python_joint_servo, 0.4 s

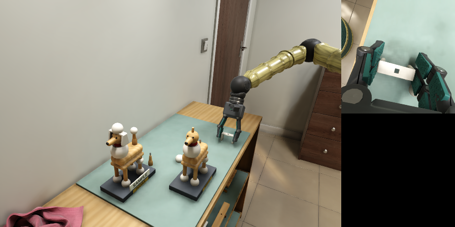R joints 134 81 33 121 103 52 -32, 603 -390 42, 21 41 -89, 88 -47 -1, 58. Torso joints 577. Camera 817 497 549, 4 -91 -42, -100 -5 2
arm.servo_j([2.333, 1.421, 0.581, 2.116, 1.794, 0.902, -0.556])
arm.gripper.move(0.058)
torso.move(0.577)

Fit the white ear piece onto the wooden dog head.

arm.servo_j([2.378, 1.416, 0.609, 2.122, 1.827, 0.958, -0.534])
arm.gripper.move(0.048)
